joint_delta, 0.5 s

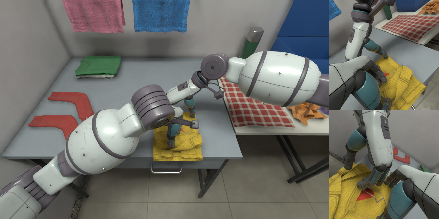R joints 102 46 -85 105 98 -55 -37, 653 -53 835, -1 -1 -100, 1 100 -1, 110, tips 21 -7 153, 30 123 154, 6 123 154. L joints 64 24 -50 130 29 -104 53, 541 -35 844, -17 -5 -98, -95 26 16, 45, tips 21 -25 153, 30 -91 154, 6 -90 155. Torso joints 406. Base. Head 0 49. Camera 225 0 1354, 66 0 -75, 0 -100 0

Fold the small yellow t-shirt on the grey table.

R485497498492491509491500i500500500m500500500 L500500500500500500500499t500500500i500500500m500500500 B500500500
